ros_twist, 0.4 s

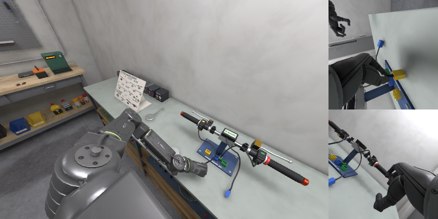R 390 -211 159, 62 16 -77, 74 19 64, 31, tips 12 9 91, 13 69 91, 5 36 62, -8 34 55, -18 32 50. L 456 86 56, 82 1 -57, -1 100 0, 0, tips 12 -30 105, 14 -45 106, 6 -38 53, -9 -36 47, -18 -35 43. Base. Head 43 40. Camera 114 58 691, 56 53 -64, 69 -73 0

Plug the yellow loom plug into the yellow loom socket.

right_twist: {linear: {x: -0.001, y: 0.000, z: 0.000}, angular: {x: 0.00, y: 0.00, z: 0.00}}
right_gripper: {position: 0.031}
right_thumb: {thumb_x: 0.000, thumb_y: 0.000, thumb_z: 0.000}
right_index: {index_x: 0.000, index_y: 0.000, index_z: 0.000}
right_middle: {middle_x: 0.000, middle_y: 0.000, middle_z: 0.000}
right_ring: {ring_x: 0.000, ring_y: 0.000, ring_z: 0.000}
right_little: {little_x: 0.000, little_y: 0.000, little_z: 0.000}
left_twist: {linear: {x: 0.000, y: 0.002, z: -0.002}, angular: {x: 0.00, y: 0.00, z: 0.00}}
left_gripper: {position: 0.000}
left_thumb: {thumb_x: 0.000, thumb_y: 0.000, thumb_z: 0.000}
left_index: {index_x: 0.000, index_y: 0.000, index_z: 0.000}
left_middle: {middle_x: 0.000, middle_y: 0.000, middle_z: 0.000}
left_ring: {ring_x: 0.000, ring_y: 0.000, ring_z: 0.000}
left_little: {little_x: 0.000, little_y: 0.000, little_z: 0.000}
cmd_vel: {linear: {x: 0.000, y: 0.000}, angular: {z: 0.000}}
head: {pan: 0.00, tilt: 0.00}
